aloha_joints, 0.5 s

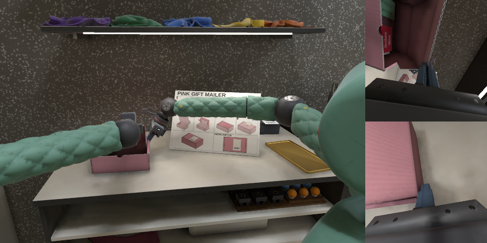R joints 100 23 -101 72 -58 56 -32, 970 45 50, 11 57 -82, 96 -28 -6, 0. L joints 107 52 -100 123 25 -52 -7, 826 133 199, 92 -30 -24, 22 -7 97, 4. Torso joints 462. Base. Camera -30 325 505, 86 -41 -32, -43 -90 0
[1.869, 0.914, -1.744, 2.150, 0.442, -0.912, -0.128, 0.03, 1.753, 0.403, -1.770, 1.265, -1.018, 0.978, -0.553, 0.00, 0.462, 0.000, 0.000, 0.000]

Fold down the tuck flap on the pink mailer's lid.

[1.821, 0.916, -1.777, 2.161, 0.444, -0.913, -0.133, 0.16, 1.751, 0.402, -1.770, 1.265, -1.017, 0.978, -0.554, 0.00, 0.462, 0.000, 0.000, 0.000]
